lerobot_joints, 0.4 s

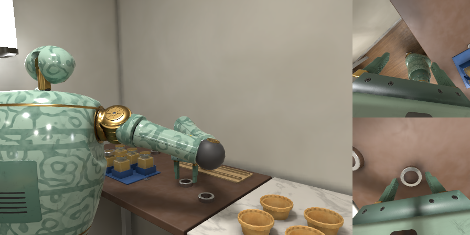R joints 138 114 -128 132 118 -121 -87, 287 -455 31, -1 0 -100, 49 87 0, 72. L joints 92 48 -65 107 144 -140 113, 481 236 154, 0 -1 -100, 0 -100 1, 110. Torso joints 270. Base. Camera -772 -491 435, 99 7 -14, 6 -100 -2
{"right_j1.pos": 138.2, "right_j2.pos": 114.1, "right_j3.pos": -128.5, "right_j4.pos": 131.8, "right_j5.pos": 118.4, "right_j6.pos": -120.6, "right_j7.pos": -87.4, "right_grip.pos": 66, "left_j1.pos": 91.8, "left_j2.pos": 47.6, "left_j3.pos": -65.1, "left_j4.pos": 107.5, "left_j5.pos": 144.1, "left_j6.pos": -140.2, "left_j7.pos": 112.8, "left_grip.pos": 100, "t1.pos": 270.1, "forward.pos": 0.0, "left.pos": 0.0, "turn_left.pos": 0.0}

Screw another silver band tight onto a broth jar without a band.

{"right_j1.pos": 133.8, "right_j2.pos": 112.8, "right_j3.pos": -128.8, "right_j4.pos": 131.2, "right_j5.pos": 113.3, "right_j6.pos": -113.5, "right_j7.pos": -90.9, "right_grip.pos": 66, "left_j1.pos": 91.8, "left_j2.pos": 47.6, "left_j3.pos": -65.1, "left_j4.pos": 107.5, "left_j5.pos": 144.2, "left_j6.pos": -140.2, "left_j7.pos": 112.8, "left_grip.pos": 100, "t1.pos": 270.1, "forward.pos": 0.1, "left.pos": -0.1, "turn_left.pos": 0.0}
